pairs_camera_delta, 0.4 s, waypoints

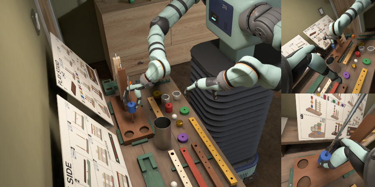R -40 49 1116, -13 94 31, -88 -25 40, 27, tips 13 16 104, 18 56 105, 3 55 105. L 213 6 930, -3 55 84, 98 17 -8, 81, tips 13 10 103, 18 -89 104, 3 -90 105. Base. Camera 882, -9 -76 -64

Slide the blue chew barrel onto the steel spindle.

R: position x=+5 y=+52 z=+41 rotation rx=+0.2 ry=+0.5 rz=-0.6 grip=-14 thumb thumb_x=+1 thumb_y=+11 thumb_z=-2 index index_x=-1 index_y=-7 index_z=-2 middle middle_x=+0 middle_y=-4 middle_z=-1 | L: position x=+0 y=-1 z=+0 | base forward=+0 left=+0 turn_left=+0.0
